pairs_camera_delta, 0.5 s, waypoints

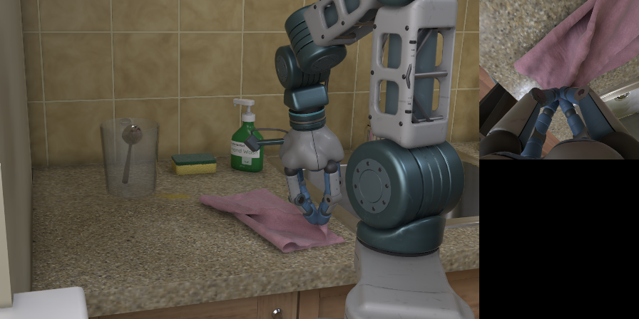R 133 91 1105, 13 92 36, 80 -31 51, 1, tips 0 -7 160, 11 0 160, 0 13 159, -12 0 160. Camera 1355, 3 -96 -28

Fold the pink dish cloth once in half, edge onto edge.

position x=+4 y=+8 z=+0 rotation rx=+0.4 ry=+2.2 rz=+1.3 grip=-1 thumb thumb_x=+0 thumb_y=+6 thumb_z=-4 index index_x=-9 index_y=+0 index_z=-6 middle middle_x=+0 middle_y=-8 middle_z=-5 ring ring_x=+9 ring_y=+0 ring_z=-6
